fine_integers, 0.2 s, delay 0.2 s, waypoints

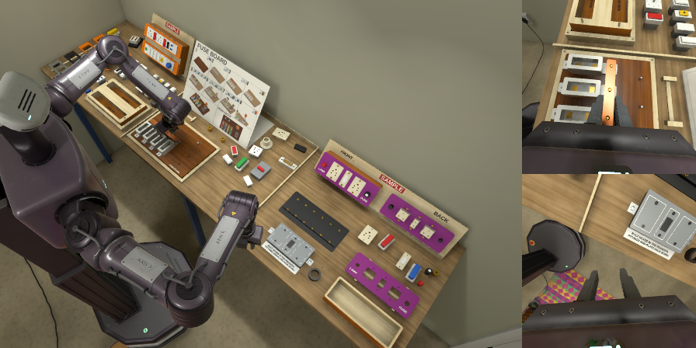R 423 -338 133, 0 1 -100, 71 -71 0, 37. L 431 335 52, -14 56 -82, 97 25 0, 19. Base. Camera 215 -730 1270, 30 44 -85, 83 -56 0
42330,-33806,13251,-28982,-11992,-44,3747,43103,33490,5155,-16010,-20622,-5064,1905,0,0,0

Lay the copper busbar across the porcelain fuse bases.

42343,-33770,13256,-29016,-11929,9,3747,43085,33462,5246,-16123,-20583,-5116,2505,-12,94,-1
